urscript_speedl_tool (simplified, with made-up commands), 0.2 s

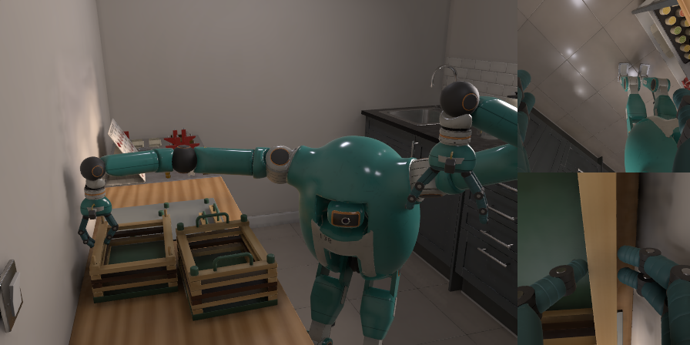R -510 630 1285, -5 100 -2, -97 -5 -24, 27, tips 0 -23 145, 12 21 146, -12 21 147. L 394 382 904, 0 100 0, -88 0 47, 126, tips 0 75 145, 12 -74 147, -12 -74 147. Base. Camera 1552, -1 31 95, 100 2 0

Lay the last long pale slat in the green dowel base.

right: speedl(in_tool([0.000, 0.000, 0.000, 0.00, 0.00, 0.00]), a=5)
right: rq_move(193)
right: set_thumb([0.000, 0.000, 0.000])
right: set_index([0.000, 0.016, 0.001])
right: set_middle([0.000, 0.016, 0.001])
left: speedl(in_tool([0.000, 0.000, 0.000, 0.00, 0.00, 0.00]), a=5)
left: rq_move(0)
left: set_thumb([0.000, 0.000, 0.000])
left: set_index([0.000, 0.000, 0.000])
left: set_middle([0.000, 0.000, 0.000])
set_base([0.000, 0.000, 0.00])
